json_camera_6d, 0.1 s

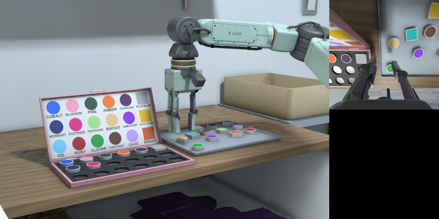R 48 40 1187, 0 98 20, 87 -10 48, 39. Base. Camera 345, -1 -98 -20
{"arm": {"position": [0.048, 0.040, 1.187], "rotation": [-0.491, -0.175, 0.853, 0.871, -0.101, 0.481], "gripper": 0.039}, "base": [0.000, 0.000, 0.000]}

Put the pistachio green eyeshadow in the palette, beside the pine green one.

{"arm": {"position": [0.085, 0.032, 1.226], "rotation": [-0.490, -0.173, 0.855, 0.872, -0.106, 0.478], "gripper": 0.039}, "base": [0.000, 0.000, 0.000]}
